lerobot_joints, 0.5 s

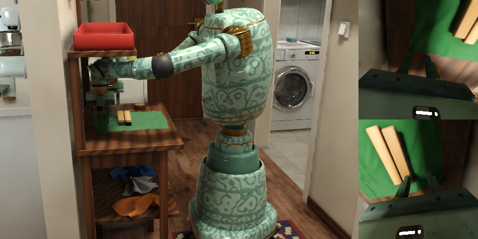R joints 60 -6 -33 66 148 142 69, 573 -40 835, 0 2 -100, 100 2 0, 42. L joints 87 17 -87 59 110 -99 -17, 617 135 831, 0 0 -100, -100 0 0, 35. Torso joints 268. Base. Camera 567 1635 1324, -17 -93 -31, -98 18 0
{"right_j1.pos": 60.1, "right_j2.pos": -5.9, "right_j3.pos": -32.8, "right_j4.pos": 65.5, "right_j5.pos": 148.1, "right_j6.pos": 141.6, "right_j7.pos": 68.8, "right_grip.pos": 38, "left_j1.pos": 87.3, "left_j2.pos": 17.0, "left_j3.pos": -87.1, "left_j4.pos": 58.8, "left_j5.pos": 110.0, "left_j6.pos": -99.0, "left_j7.pos": -17.4, "left_grip.pos": 32, "t1.pos": 268.5, "forward.pos": 0.0, "left.pos": 0.0, "turn_left.pos": 0.0}

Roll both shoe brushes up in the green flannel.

{"right_j1.pos": 62.3, "right_j2.pos": -8.3, "right_j3.pos": -22.0, "right_j4.pos": 55.7, "right_j5.pos": 143.7, "right_j6.pos": 134.3, "right_j7.pos": 63.1, "right_grip.pos": 32, "left_j1.pos": 86.4, "left_j2.pos": 13.2, "left_j3.pos": -86.9, "left_j4.pos": 53.5, "left_j5.pos": 108.7, "left_j6.pos": -97.6, "left_j7.pos": -19.2, "left_grip.pos": 29, "t1.pos": 269.0, "forward.pos": 0.3, "left.pos": 0.0, "turn_left.pos": 0.0}
